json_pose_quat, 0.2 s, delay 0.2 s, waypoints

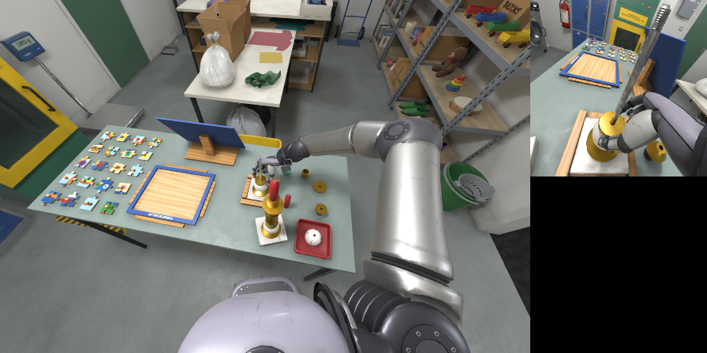R 492 -25 97, -39 32 -86, 64 77 -1, 29, tips 13 10 105, 12 67 105, 5 37 53, -8 36 47. Base. Head -5 57. Camera 121 -8 680, 55 -5 -84, -9 -100 0
{"arm": {"position": [0.492, -0.025, 0.097], "rotation": [0.248, -0.331, -0.907, -0.086], "gripper": 0.029, "thumb": [0.013, 0.010, 0.105], "index": [0.012, 0.067, 0.105], "middle": [0.005, 0.037, 0.053], "ring": [-0.008, 0.036, 0.047]}, "base": [0.000, 0.000, 0.000], "head": [-0.091, 0.987]}

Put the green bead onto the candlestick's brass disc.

{"arm": {"position": [0.518, -0.050, 0.110], "rotation": [0.248, -0.333, -0.906, -0.086], "gripper": 0.046, "thumb": [0.013, -0.001, 0.105], "index": [0.012, 0.079, 0.105], "middle": [0.005, 0.036, 0.060], "ring": [-0.008, 0.034, 0.053]}, "base": [0.001, 0.000, 0.001], "head": [-0.089, 0.985]}
